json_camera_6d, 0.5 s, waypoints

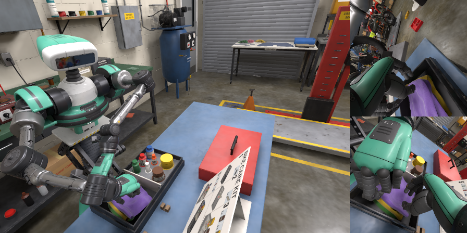R -177 287 658, -5 82 57, 46 -49 74, 20, tips 15 29 124, 23 65 125, 7 64 125, -10 40 66, -21 39 60. L -247 273 688, 33 90 30, 48 -43 76, 20, tips 15 -29 124, 24 -64 125, 6 -65 126, -10 -40 66, -21 -39 59. Base. Camera 663, -5 -87 -49
{"right": {"position": [-0.177, 0.287, 0.658], "rotation": [-0.884, -0.305, 0.355, 0.465, -0.488, 0.739], "gripper": 0.020, "thumb": [0.015, 0.029, 0.124], "index": [0.023, 0.065, 0.125], "middle": [0.007, 0.064, 0.125], "ring": [-0.010, 0.040, 0.066], "little": [-0.021, 0.039, 0.060]}, "left": {"position": [-0.247, 0.273, 0.688], "rotation": [-0.813, 0.105, 0.573, 0.483, -0.428, 0.764], "gripper": 0.020, "thumb": [0.015, -0.029, 0.124], "index": [0.024, -0.064, 0.125], "middle": [0.006, -0.065, 0.126], "ring": [-0.010, -0.040, 0.066], "little": [-0.021, -0.039, 0.059]}, "base": [0.000, 0.000, 0.000]}

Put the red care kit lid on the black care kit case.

{"right": {"position": [-0.180, 0.253, 0.639], "rotation": [-0.884, -0.304, 0.355, 0.464, -0.486, 0.740], "gripper": 0.021, "thumb": [0.014, 0.029, 0.124], "index": [0.023, 0.065, 0.125], "middle": [0.006, 0.065, 0.125], "ring": [-0.010, 0.041, 0.066], "little": [-0.021, 0.039, 0.060]}, "left": {"position": [-0.249, 0.240, 0.669], "rotation": [-0.813, 0.104, 0.573, 0.483, -0.428, 0.764], "gripper": 0.020, "thumb": [0.015, -0.029, 0.124], "index": [0.024, -0.064, 0.125], "middle": [0.006, -0.065, 0.126], "ring": [-0.010, -0.040, 0.065], "little": [-0.021, -0.039, 0.059]}, "base": [0.000, 0.000, 0.000]}
